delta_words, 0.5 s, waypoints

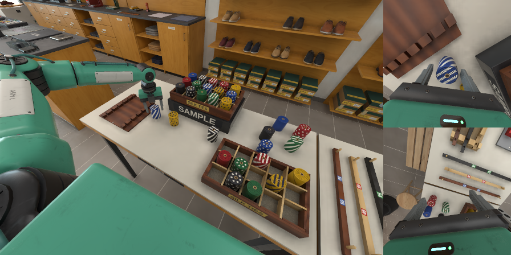R 661 301 321, -1 100 0, -4 0 -100, 110. L -206 507 600, 0 100 1, 97 -1 26, 70. Base. Camera 563, 0 74 67, 100 0 0

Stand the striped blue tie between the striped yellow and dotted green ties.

R right 0 L down 2 tipaway 0 close 30 B500500500
